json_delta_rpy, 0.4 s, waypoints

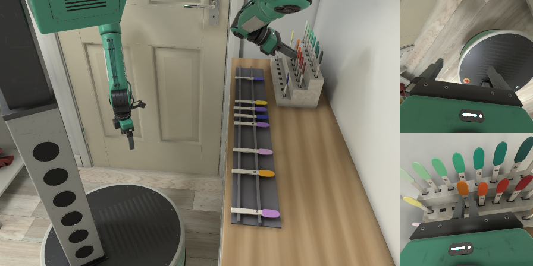R 716 -93 944, 73 -50 -47, -57 -82 0, 11. L 175 253 526, 0 0 -100, -2 -100 0, 110. Camera -77 -839 1412, 39 68 -62, 88 -48 1

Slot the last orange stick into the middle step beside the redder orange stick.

{"right": {"position": {"x": -0.6, "y": 0.6, "z": -13.2}, "rotation": {"roll": 0.2, "pitch": 0.1, "yaw": 0.0}, "grip": 0.07}, "left": {"position": {"x": -0.1, "y": -0.6, "z": 0.3}, "rotation": {"roll": 0.0, "pitch": 0.0, "yaw": 0.2}}}
